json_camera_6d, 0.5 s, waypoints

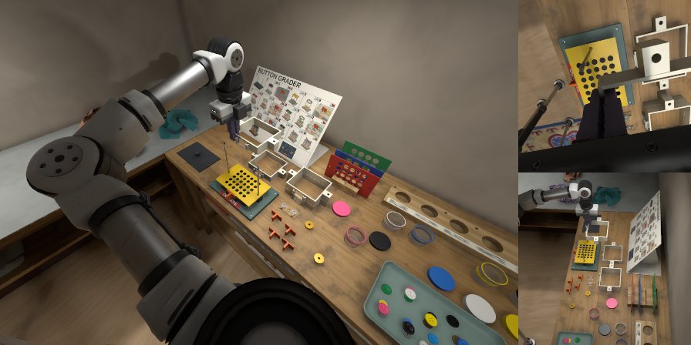R -76 -115 617, 0 68 73, 68 -54 49, 3. Base. Head 10 47. Camera 593, 0 -68 -73
{"arm": {"position": [-0.076, -0.115, 0.617], "rotation": [-0.729, -0.503, 0.464, 0.684, -0.536, 0.495], "gripper": 0.003}, "base": [0.000, 0.000, 0.000], "head": [0.169, 0.822]}

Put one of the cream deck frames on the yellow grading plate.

{"arm": {"position": [-0.112, -0.093, 0.570], "rotation": [-0.730, -0.498, 0.468, 0.683, -0.534, 0.498], "gripper": 0.000}, "base": [0.000, 0.000, 0.000], "head": [0.172, 0.821]}
